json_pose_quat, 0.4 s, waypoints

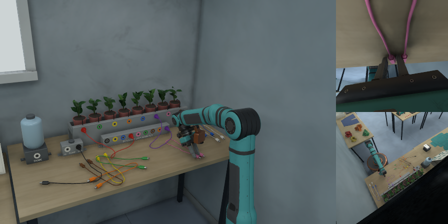R 538 -186 17, -57 -9 -82, 16 -99 0, 24. Camera -440 917 910, 68 -61 -40, -65 -76 5
{"arm": {"position": [0.538, -0.186, 0.017], "rotation": [0.022, 0.950, 0.077, -0.301], "gripper": 0.024}}

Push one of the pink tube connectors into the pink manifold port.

{"arm": {"position": [0.538, -0.187, 0.017], "gripper": 0.000}}
